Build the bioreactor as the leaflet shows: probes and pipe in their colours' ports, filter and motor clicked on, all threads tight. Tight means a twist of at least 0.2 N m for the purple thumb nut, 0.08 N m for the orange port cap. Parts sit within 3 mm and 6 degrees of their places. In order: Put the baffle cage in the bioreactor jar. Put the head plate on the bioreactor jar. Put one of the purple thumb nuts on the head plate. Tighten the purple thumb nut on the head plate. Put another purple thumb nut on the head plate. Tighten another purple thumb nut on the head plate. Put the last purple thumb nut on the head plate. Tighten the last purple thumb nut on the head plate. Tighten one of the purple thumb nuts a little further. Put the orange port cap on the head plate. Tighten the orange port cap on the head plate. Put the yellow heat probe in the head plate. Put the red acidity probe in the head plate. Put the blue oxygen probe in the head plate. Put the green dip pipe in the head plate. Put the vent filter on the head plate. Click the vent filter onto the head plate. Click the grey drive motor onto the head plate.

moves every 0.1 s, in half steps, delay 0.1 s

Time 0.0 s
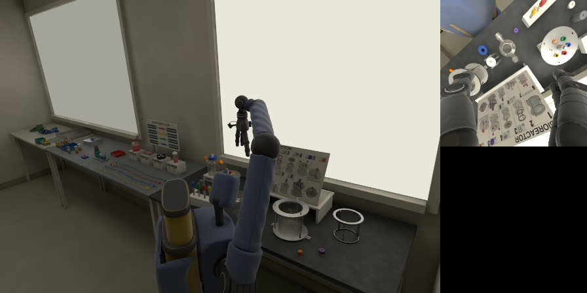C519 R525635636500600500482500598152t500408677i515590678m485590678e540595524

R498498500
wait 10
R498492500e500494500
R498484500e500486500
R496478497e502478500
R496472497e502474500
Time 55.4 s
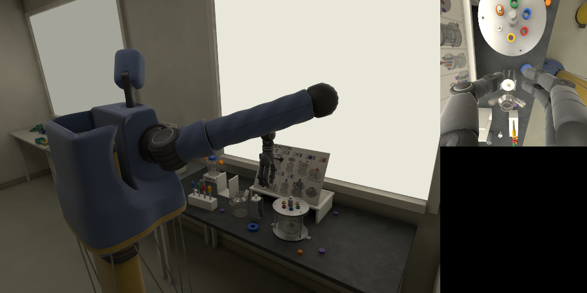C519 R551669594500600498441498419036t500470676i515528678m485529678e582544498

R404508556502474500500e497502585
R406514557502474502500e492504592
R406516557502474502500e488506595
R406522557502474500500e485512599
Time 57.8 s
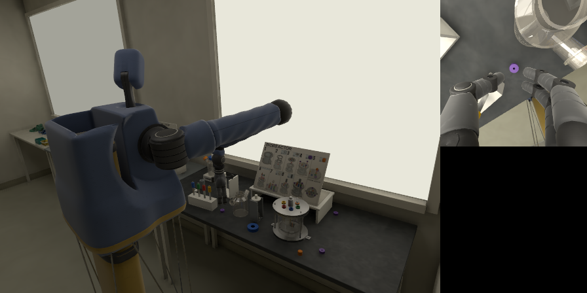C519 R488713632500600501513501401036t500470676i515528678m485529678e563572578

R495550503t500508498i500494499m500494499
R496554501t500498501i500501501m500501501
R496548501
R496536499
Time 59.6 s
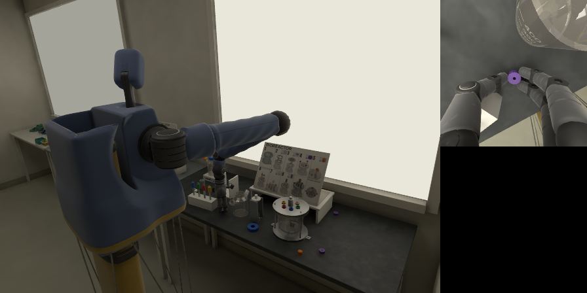C519 R488730633500600501513501401018t500478677i515519679m485518678e562585581

Rm500494500
Rt500502499i500498499m500499499
Rt500506498i500495499m500498498
Rt500509497i500493498m500496497
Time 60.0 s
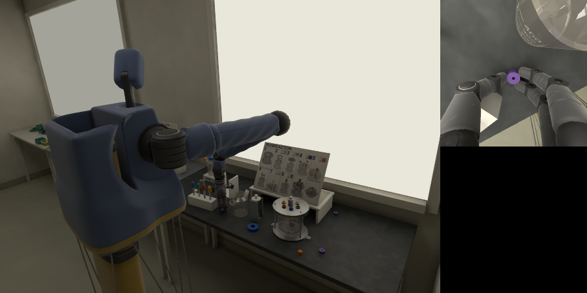C519 R487730633500600501513501401017t500476677i515519678m485513679e562585581

Rt500507498i500494499
Re500494502
R498482502
R498460502
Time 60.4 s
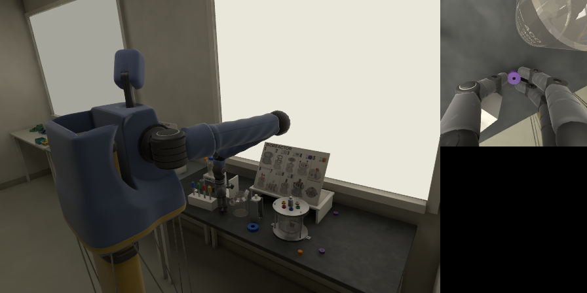C519 R488730633500600501513501401015t500478676i515517678m485514678e562585581

R499434506i500495498
R499414508
R507396505t500507498i500494498m500495499
R518392499t500508497m500494498e511416469
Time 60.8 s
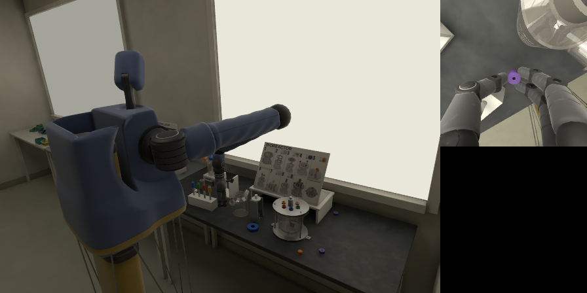C519 R488717634500600501513501401015t500478676i515517678m485514678e563575580

R534396487498492500500t500509497i500493497
R549404473498482500500i500492497
R563420457500466502500
R573434444500452502500e536442398
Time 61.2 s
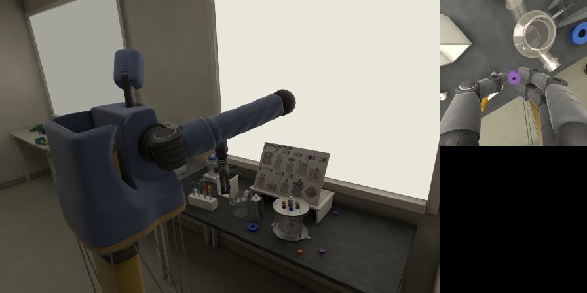C519 R497693630500600501523501403014t500479676i515517678m485513678e569554563

R577454435498444500500e534448396
R579466433498442500500e533464392
R580478429498442500500e531476387
R584482428498440500500e528480385
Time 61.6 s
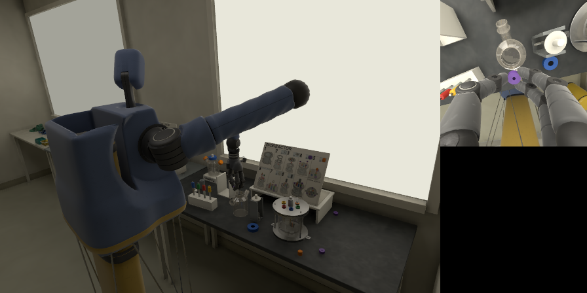C519 R512685618500600501556501417014t500479676i515517678m485513678e575546546

R584486426498440500500e524486384
R584488426498442500500e520490384
R584488428500442500500e513492385
R582488427500442500500
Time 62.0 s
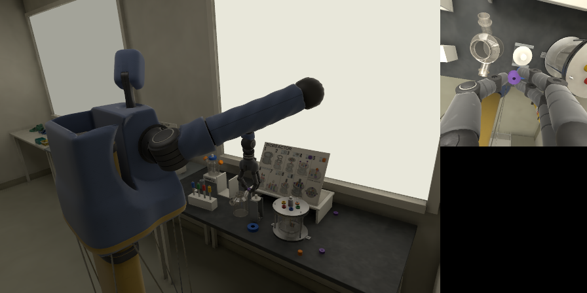C519 R531682602499600500586501449014t500479676i515517678m485513678e580542521

R579486433498444498500e513522385
R572486440498448498500e510534396
R562486449498456500500e503520415
R552486461498464500500e497504437
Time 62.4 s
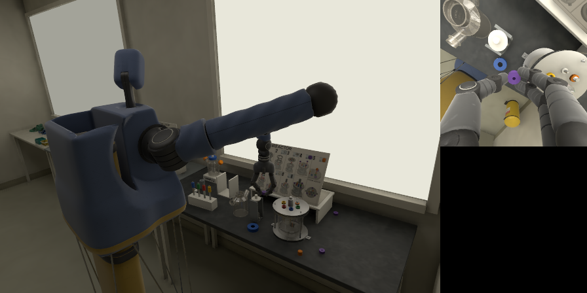C519 R549679587499600500599501488014t500479676i515517678m485513678e582545496

R538492473498476498500e498504457
R525500482e500508474
R511502492t500508497e500502486
Rt500505499i500494498m500496499
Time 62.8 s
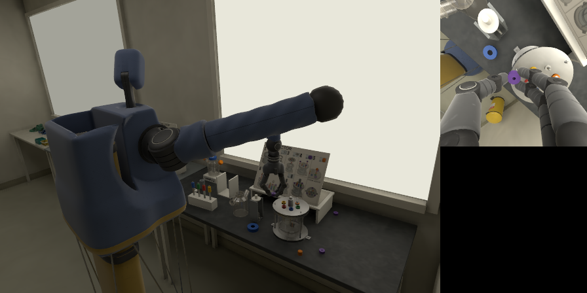C519 R559678581499600500600501506014t500479676i515517678m485513678e582546486

R498498500
hold
Rt500506498
R498500500502494500500
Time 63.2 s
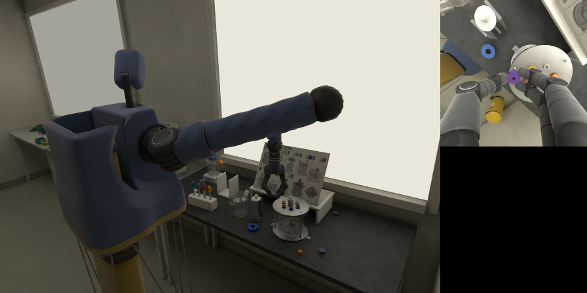C519 R559679580500600500600500506015t500478677i515517678m485513678e581545486

R498504500502486498500
R498508500502484498500
R496508499504482499500e502520484
R496508499504484501500e505530479
